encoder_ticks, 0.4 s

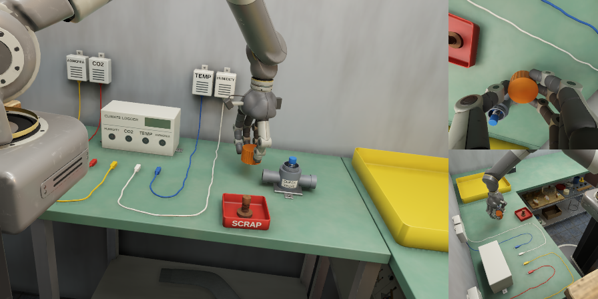R joints 34 54 6 78 -21 56 -69, 631 -328 97, 1 0 -100, 88 47 0, 51, tips 0 -38 175, 30 20 177, 0 36 178, -30 20 178. Torso joints 885. Base. Camera -341 -361 507, 91 11 -40, 16 -98 10
2432,2666,2116,2931,1804,2686,1267,51,0,-38,175,30,20,177,0,36,178,-30,20,178,885,0,0,2048

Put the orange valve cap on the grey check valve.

2591,2689,2310,2854,1581,2812,783,36,0,-13,168,30,8,173,0,22,175,-30,6,173,884,0,0,2048
